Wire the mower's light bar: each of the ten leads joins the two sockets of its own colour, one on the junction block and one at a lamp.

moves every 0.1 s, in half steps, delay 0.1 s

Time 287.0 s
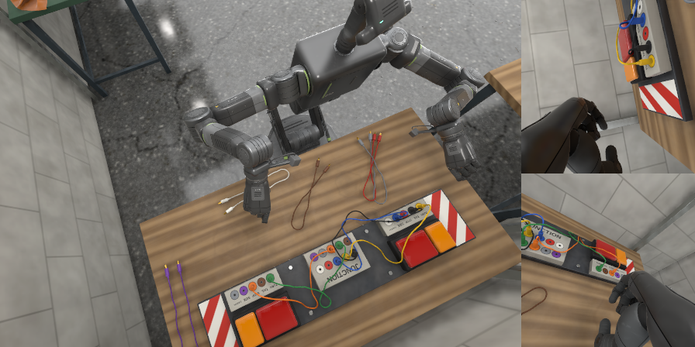C572 R495687287500600500502500400015t517526607i517568608m506543574r490540566l478539559e443678356 L666698317576554464536512593015t517475606i517432608m506456574r490460566l478461559e690700407

L477496535516524528500
L475496537518524529500
L475498537518522529500
L473500537519522527500
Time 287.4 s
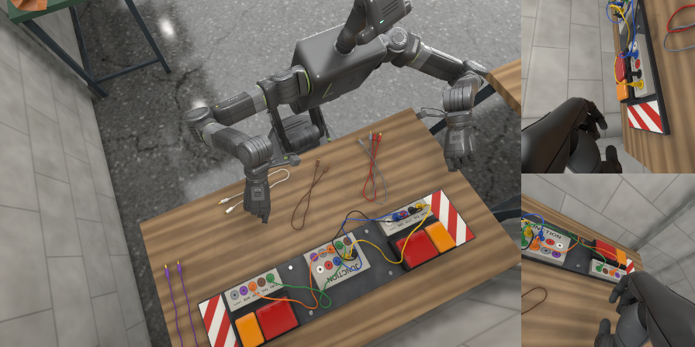C572 R495687287500600500502500400015t517526607i517568608m506543574r490540566l478539559e443678356 L659698325554574460550510586015t517475606i517432608m506456574r490460566l478461559e693698415

L473502539521522527500
L471502538521522525500
L471502538521522525500
L471504538523524525500
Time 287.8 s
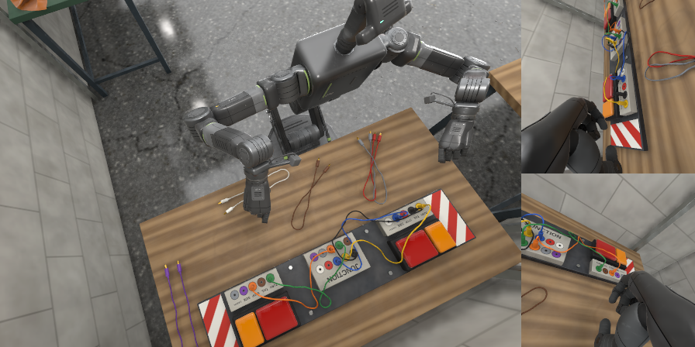C572 R495687287500600500502500400015t517526607i517568608m506543574r490540566l478539559e443678356 L652699333534587465561508578015t517475606i517432608m506456574r490460566l478461559e695697419

L471508538525524524500
L469510538525522522500
L467510538525522522500
L466512540527522522500
